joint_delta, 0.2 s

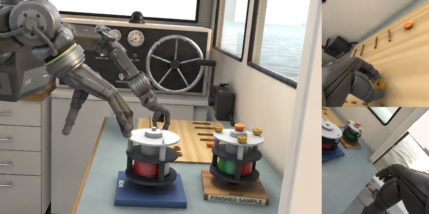R joints 133 99 -114 111 95 -73 -7, 423 -439 269, 0 0 -100, 94 34 0, 81, tips 13 -10 103, 18 89 104, 3 90 105, -11 90 102, -24 88 86. L joints 90 75 -122 118 32 -66 106, 452 385 36, 0 0 -100, -77 -64 0, 18, tips 12 -21 104, 20 -53 106, 5 -52 105, -8 -34 53, -18 -33 48. Torso joints 773. Base. Camera 596 -1068 467, -10 97 -23, 99 12 7

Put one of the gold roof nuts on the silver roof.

R500499499499500501499500 L543461540503574455452485t501494499i499505499m500502499r500500498l500499498 B500500500
